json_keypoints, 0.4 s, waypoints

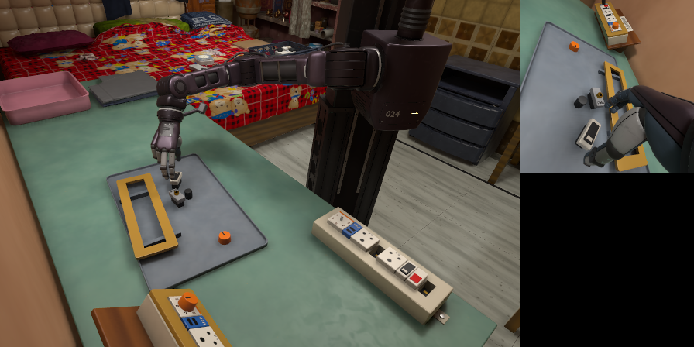R 109 -602 70, 0 0 -100, 98 -22 0, 70, tips 12 -2 105, 20 81 106, 5 80 105, -9 34 56, -18 33 50. Base. Camera 845 -505 568, -80 15 -58, 15 99 4
{"arm": {"points": [109.5, -602.1, 189.9, 65.0, -592.4, 70.0, 153.1, -612.2, 69.7], "thumb": [12.3, -2.4, 104.6], "index": [19.7, 80.5, 105.6], "middle": [5.2, 80.4, 105.3], "ring": [-8.7, 33.9, 55.9], "little": [-18.1, 33.1, 50.2]}, "base": [0.0, 0.0, 0.000]}

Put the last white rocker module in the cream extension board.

{"arm": {"points": [109.7, -601.6, 164.2, 71.7, -594.3, 44.3, 147.0, -610.0, 44.2], "thumb": [12.5, 4.6, 104.6], "index": [19.6, 73.5, 105.6], "middle": [5.2, 71.8, 105.3], "ring": [-8.8, 33.6, 54.7], "little": [-17.8, 33.2, 50.3]}}
